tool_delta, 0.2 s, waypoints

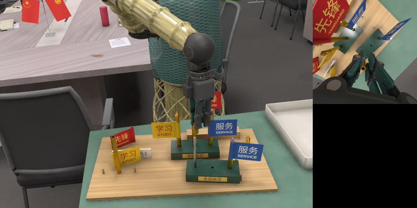R 91 549 875, 0 100 0, 35 0 -94, 13. Base. Camera 765, -4 48 88, 100 8 0

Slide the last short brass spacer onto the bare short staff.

R496502503500500500487 B500500500
